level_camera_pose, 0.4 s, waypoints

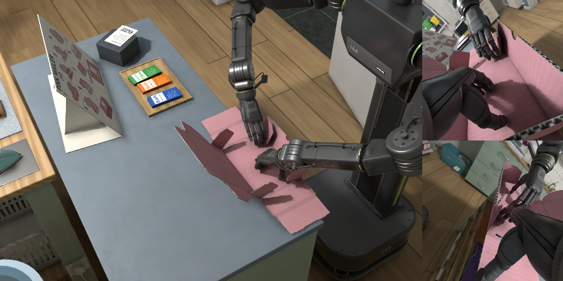R 88 1224 1133, 0 100 0, 30 0 -96, 81, tips 12 -31 89, 18 110 89, 4 111 91, -11 111 87, -26 106 69. L 132 1215 949, -1 100 0, 63 1 -77, 54, tips 11 -7 104, 18 -73 105, 4 -74 105, -10 -74 102, -23 -75 91. Base. Camera 2089, -4 75 66, 100 5 0
R522806533500600500530500404081t500500500i500500500m500500500r500500500l500500500 L533804487499600500563501423054t500500500i500500500m500500500r500500500l500500500 B500500500

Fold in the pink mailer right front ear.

R520806536500600500530500404081i501500500r500500501l499499501 L533806487500600500563500422050t498497501m500500502
